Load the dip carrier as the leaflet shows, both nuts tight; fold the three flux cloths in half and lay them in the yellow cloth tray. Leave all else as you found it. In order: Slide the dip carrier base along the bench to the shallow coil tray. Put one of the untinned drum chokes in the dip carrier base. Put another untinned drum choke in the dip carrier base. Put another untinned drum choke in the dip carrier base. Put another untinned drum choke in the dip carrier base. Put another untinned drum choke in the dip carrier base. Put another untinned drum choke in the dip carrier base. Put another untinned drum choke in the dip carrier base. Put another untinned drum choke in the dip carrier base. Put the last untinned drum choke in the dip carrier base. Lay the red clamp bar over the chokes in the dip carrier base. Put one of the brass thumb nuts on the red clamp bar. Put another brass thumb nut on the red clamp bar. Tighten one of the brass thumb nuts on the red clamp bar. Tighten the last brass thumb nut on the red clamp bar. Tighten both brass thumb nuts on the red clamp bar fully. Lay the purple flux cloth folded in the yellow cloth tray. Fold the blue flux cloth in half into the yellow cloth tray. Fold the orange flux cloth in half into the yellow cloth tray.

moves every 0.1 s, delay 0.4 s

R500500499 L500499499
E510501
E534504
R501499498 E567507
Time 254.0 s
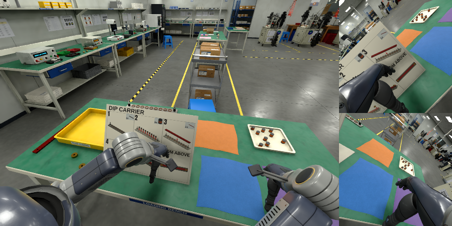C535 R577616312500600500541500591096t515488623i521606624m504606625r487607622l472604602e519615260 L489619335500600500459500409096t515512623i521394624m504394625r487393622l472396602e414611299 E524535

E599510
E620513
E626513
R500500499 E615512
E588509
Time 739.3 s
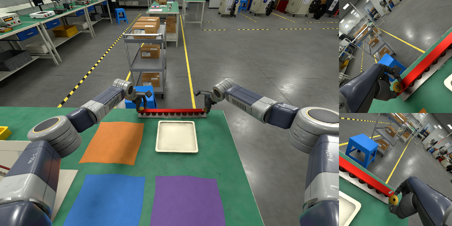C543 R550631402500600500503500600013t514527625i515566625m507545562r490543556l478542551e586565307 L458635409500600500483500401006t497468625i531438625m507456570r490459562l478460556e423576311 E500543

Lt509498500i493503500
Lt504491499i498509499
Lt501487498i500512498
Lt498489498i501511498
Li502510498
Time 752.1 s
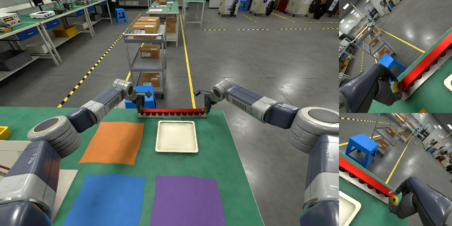C543 R550631402500600500503500600013t514527625i515566625m507545562r490543556l478542551e586565307 L458636409500600500483500401013t513473625i518434626m507456570r490459562l478460556e423576311 E500543

Lt490494498i504502500
L496501501t489496498i504498500
Lt489498498i506494501
Lt496501499i502495500
Lt504506500i496493500
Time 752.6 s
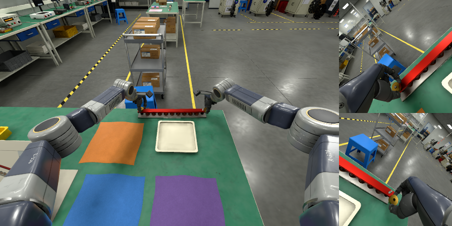C543 R550631403500600500503500600013t514527625i515566625m507545562r490543556l478542551e586565308 L459635409500600499483499401007t508471626i527443624m507456570r490459562l478460556e423576311 E500543

L500497497t512508500i488492500
Lt516508500i485493500
Lt513503500i488498500
Lt507497499i494504499
Lt503490499i498510499
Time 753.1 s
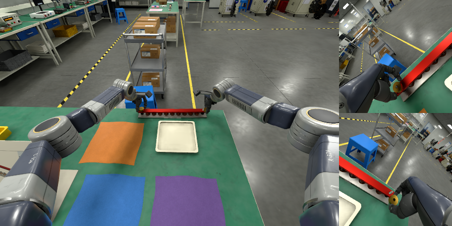C543 R550631402500600500503500600013t514527625i515566625m507545562r490543556l478542551e586565307 L458636409500600499483499401012t499472625i529434625m507456570r490459562l478460556e423576311 E500543

Lt502487498i501512498
Lt499489498i502511498
Lt498489498
Lt497489498i504511498
Lt496488498i505511498
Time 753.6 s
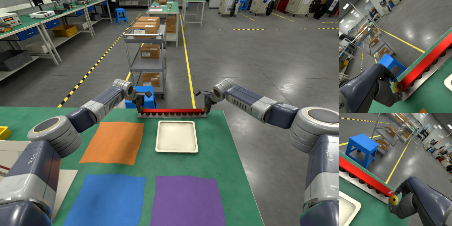C543 R550631402500600500503500600013t514527625i515566625m507545562r490543556l478542551e586565307 L458635409500600500483499401014t514473624i515433625m507456570r490459562l478460556e423576311 E500543

Lt494487498i505512497
Lt493486498i505513497
Lt493485498i504514497
Lt496484497i503512497
Lt497484497i501510497
Lt491495498i504499500
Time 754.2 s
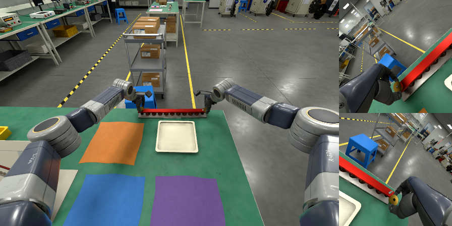C543 R550631402500600500503500600013t514527625i515566625m507545562r490543556l478542551e586565307 L458635409500600500483500401013t513473625i520434626m507456570r490459562l478460556e423576311 E500543

Lt489497499i505496501
Lt490498498i505494501
Lt499503499i499493500
Lt508507500i491492500
Lt515509500i485492500
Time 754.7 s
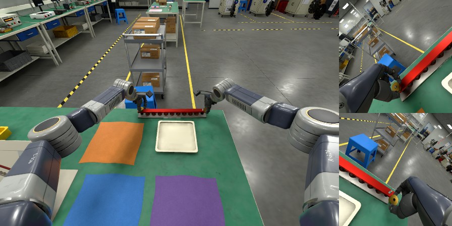C543 R550631403500600500503500600013t514527625i515566625m507545562r490543556l478542551e586565308 L459635409500600499483499401007t506471626i528443624m507456570r490459562l478460556e423576311 E500543

Lt515507500i486495500
Lt510500499i492501499
Lt504492499i497508499
Lt502487498i500513498
Lt498489498i501512498
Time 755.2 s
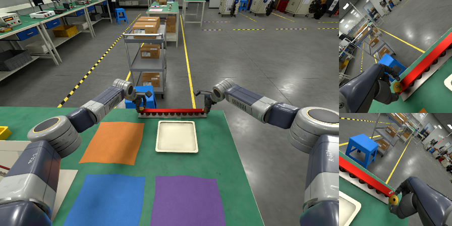C543 R550631402500600500503500600013t514527625i515566625m507545562r490543556l478542551e586565307 L458635409500600500483500401016t505474625i523431625m507456570r490459562l478460556e423576311 E500543

Lt498490498i502510498
Lt497490498i503510498
Lt497489498i505510498
Lt495488498i506511497
Lt494487498i506512497
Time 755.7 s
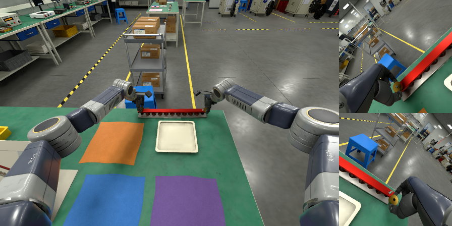C543 R550631402500600500503500600013t514527625i515566625m507545562r490543556l478542551e586565307 L458635409500600500483500401013t514473624i515434625m507456570r490459562l478460556e423576311 E500543

Lt493486498i505513497
Lt494485498i502512497
Lt496484498i501511498
Lt491495499i504500501
Lt489497498i505497500
Lt489498498i505495501
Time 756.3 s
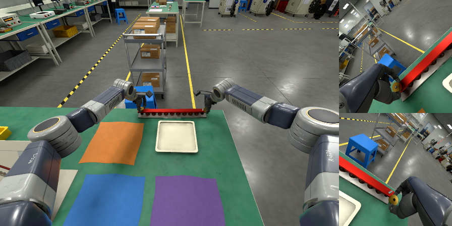C543 R550631403500600500503500600013t514527625i515566625m507545562r490543556l478542551e586565308 L458635409500600499483499401009t509472626i525439625m507456570r490459562l478460556e423576311 E500543

L498499500t496501499i501494500
Lt505506500i494493500
Lt513508500i487492500
Lt516507500i485494500
Lt512502500i489499500
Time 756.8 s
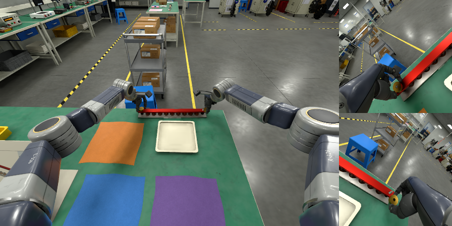C543 R550631402500600500503500600013t514527625i515566625m507545562r490543556l478542551e586565307 L458636409500600499483499401007t497469625i532438625m507456570r490459562l478460556e423576311 E500543

Lt506495499i495505499
Lt503489498i500511498
Lt501487498i501512498
Lt499489498i502510498
Lt498489498i503510498
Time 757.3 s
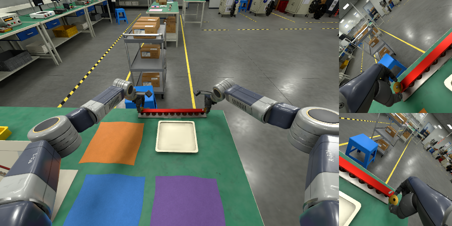C543 R550631402500600500503500600013t514527625i515566625m507545562r490543556l478542551e586565307 L458635409500600500483500401018t514476625i515430625m507456570r490459562l478460556e423576311 E500543

Rt500510498i502491498 Lt496489497i504510497
Lt495488497i504511497
L500499498t494487497i505511497
Lt493486498i505512497
Lt493485498i505513497
Lt494484498i502512498
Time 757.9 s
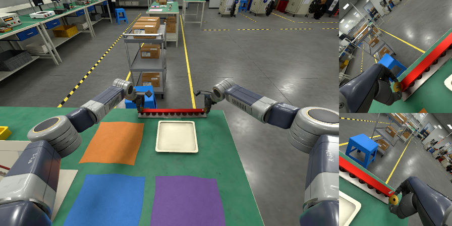C543 R550631402500600500503500600013t514528625i515566625m507545562r490543556l478542551e586565307 L458635409500600500483500401013t514473625i518434625m507456570r490459562l478460556e423576311 E500543

hold
Lt490496498i504498500
Lt489498498i506495500
Lt490499498
Lt500503499i498493500
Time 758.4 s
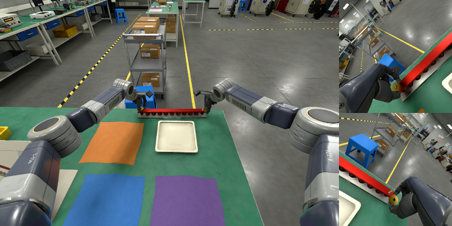C543 R550631403500600500503500600013t513528625i516566626m507545562r490543556l478542551e586565308 L459635409500600499483499401007t508471626i527441625m507456570r490459562l478460556e423576311 E500543

Rt503510498 L500498498t510507500i490492500
Lt516508500i485492500
Lt514504500i487496500
Lt508498499i492503500
Lt504491499i498509499
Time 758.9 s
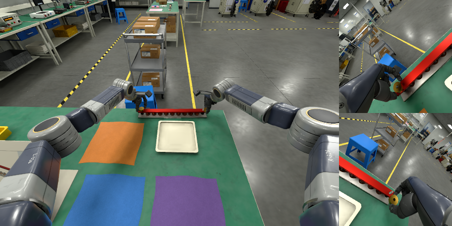C543 R550631402500600500503500600013t513528625i516566626m507545562r490543556l478542551e586565307 L458635409500600499483499401011t499471625i530435625m507456570r490459562l478460556e423576311 E500543

Lt502488498i501513498
Lt499489498i502511498
Lt498490498
Lt497489498i503510498
Lt496489498i504510497
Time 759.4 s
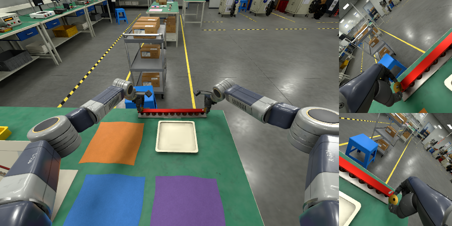C543 R550631402500600500503500600013t515528625i516566626m507545562r490543556l478542551e586565307 L458635409500600499483499401014t515473624i515434625m507456570r490459562l478460556e423576311 E500543

Lt494487498i505511497
Lt493486498i505512497
Lt493485498i505513497
Lt494484497i503513497
hold
Lt491495499i504499501
Lt488497499i505496501
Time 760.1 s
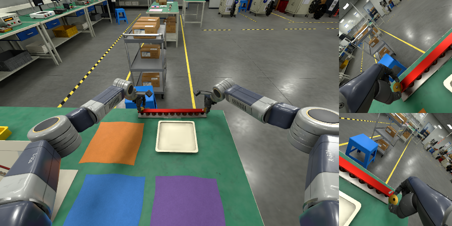C543 R550631402500600500503500600013t515528625i516566626m507545562r490543556l478542551e586565307 L459635409500600499483499401010t510472626i523438625m507456570r490459562l478460556e423576311 E500543

Lt489498498i505495501
Lt498502499i500494500
Lt507507500i493493500
Lt515508500i487492500
Lt516507500i486494500
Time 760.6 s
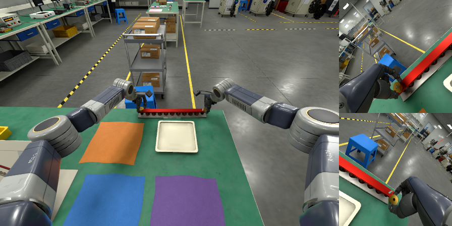C543 R550631403500600500503500600013t515528625i516566626m507545562r490543556l478542551e586565307 L458635409500600499483499401007t498469625i531439626m507456570r490459562l478460556e423576311 E500543

Lt510501499i490500499
Lt505494499i496507499
Lt502488498i500512498
Lt499488498i501512498
hold
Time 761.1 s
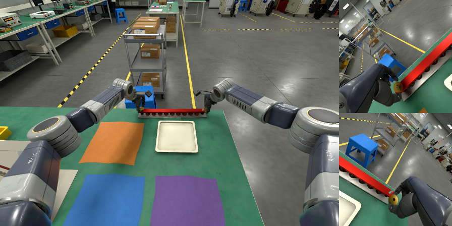C543 R550631402500600500503500600013t515528625i516566626m507545562r490543556l478542551e586565307 L458635409500600500483500401019t512477625i518429626m507456570r490459562l478460556e423576311 E500543

Lt498490498i503510498
Lt496489498i504510498
Lt495488498i505511497
Lt494487498i505512497
Lt493486498i505513497
Lt493484498i504514497
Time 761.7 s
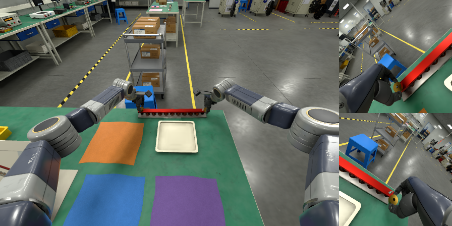C543 R550631402500600500503500600013t515528625i516566626m507545562r490543556l478542551e586565307 L458635409500600500483500401013t514473625i516434625m507456570r490459562l478460556e423576311 E500543

hold
Lt498487498i501508498
Lt495490498i501504499
Lt490495498i504498500
Lt488498498i505495501
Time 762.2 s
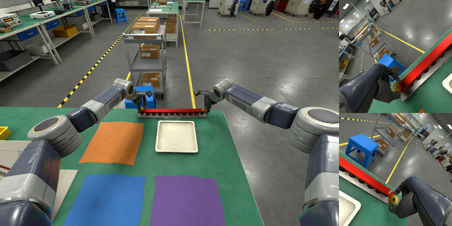C543 R550631403500600500503500600013t515528625i516566626m507545562r490543556l478542551e586565308 L458635409500600499483499401008t508471626i526441625m507456570r490459562l478460556e423576311 E500543

Lt493499498i502493500
Lt504506499i495492500
Lt513508500i488492500
Lt516508500i485494500
Lt498499500i501501500
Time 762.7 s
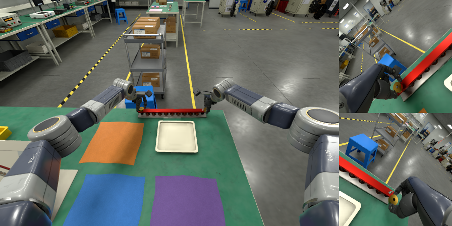C543 R550631403500600500503500600013t515528625i516566626m507545562r490543556l478542551e586565307 L458635409500600499483499401007t498469625i532439625m507456570r490459562l478460556e423576311 E500543

Lt502501500i498499500m500501503r500500502l500500501
Lt505501499i497499500m499501504l501501503
Lt509500499i493499500r500500502
Lt505504499i496497500r500500502l501501503
L500500498i498497500m500500501
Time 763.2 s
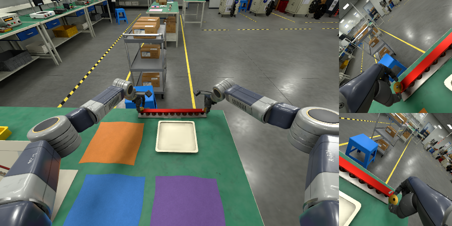C543 R550631402500600500503500600013t515528625i516566626m507545562r490543556l478542551e586565307 L458635409500600500483500401017t507476625i522431625m507456570r490459562l478460556e423576311 E500543

Lr500501501l500500501
Lr500501501
hold
L500500498
hold
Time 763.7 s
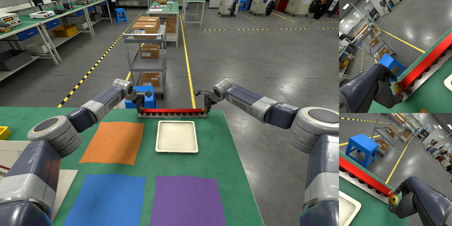C543 R550631402500600500503500600013t515528625i516566626m507545562r490543556l478542551e586565307 L458635409500600499483499401022t515479624i516427625m506457574r490459565l479461559e423576311 E500543

hold
hold
L500500499
hold
L500500498
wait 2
L500500498
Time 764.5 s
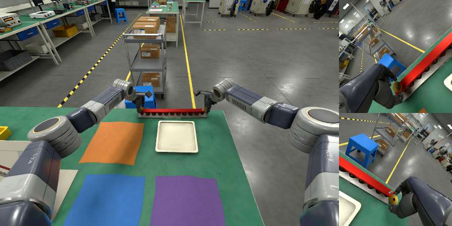C543 R550631402500600500503500600013t515528625i516566626m507545562r490543556l478542551e586565307 L458636409500600500483499401023t515480624i515426625m506457574r490460566l479461560e423576311 E500543

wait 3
L500498499
L499497499
L500497498
L500497498
L500497498
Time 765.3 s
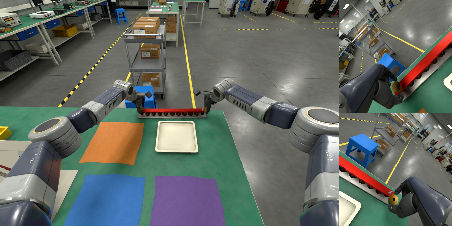C543 R550631402500600500503500600013t515528625i516566626m507545562r490543556l478542551e586565307 L458636409500600500483499401023t515480624i515426625m506457574r490460566l479461560e423577311 E500543

L499497498
hold
hold
hold
Lt500496501i500505500
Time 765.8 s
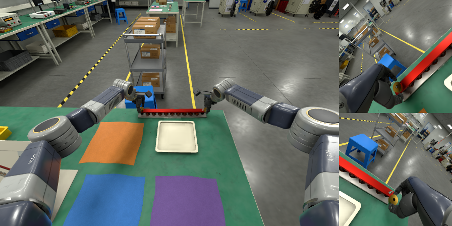C543 R550631402500600500503500600013t515528625i516566626m507545562r490543556l478542551e586565307 L458635409500600500483500401023t515480624i515426625m506457574r490460566l479461560e423576311 E500543

hold
Lt500496500i500505500
Lt500494500i500505500
Li500505500
Lt500495500i500505500
Lt500498499i500503499
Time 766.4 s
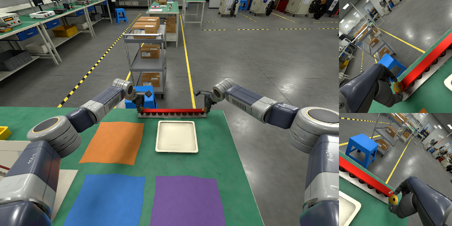C543 R550631402500600500503500600013t515528625i516566626m507545562r490543556l478542551e586565307 L458635409500600500483500401018t515477625i515430626m506457574r490460566l479461560e423576311 E500543

Lt501493498i501508498m500500498r500500499l500500499
Lt501488496i502512496m500500497r500500497l501500497
Lt501487496i502513496m500500497
Li502513496m500500497r500500497l501499497
Lm500500497r500500497l501499497
Rt502510498i500491498 Lm500500497
Lm500500497r500500497l500500498
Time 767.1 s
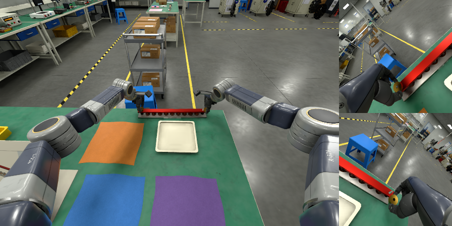C543 R550631402500600500503500600013t515528625i516566626m507545562r490543556l478542551e586565307 L458635409500600500483499401012t515472624i516434625m506457573r490460565l479461559e423576311 E500543

hold
Lm500500497r500499497l500500498
hold
Lm500500497l500499498
hold
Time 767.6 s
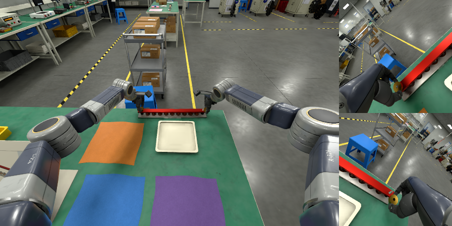C543 R550631402500600500503500600013t516528625i515567626m507545562r490543556l478542551e586565307 L458635409500600500483500401012t516472624i516434625m506456568r490460560l479460554e423576311 E500543

Lm500499498r499499499
hold
Lm500499499l500499499
Lr500499499
L500499498t500494499i500507499
Rt500509497i502490497 Lt500499500i500501500r500500501l500501501
Lt500501500i500499500r500501501
Lt500503500i501497500
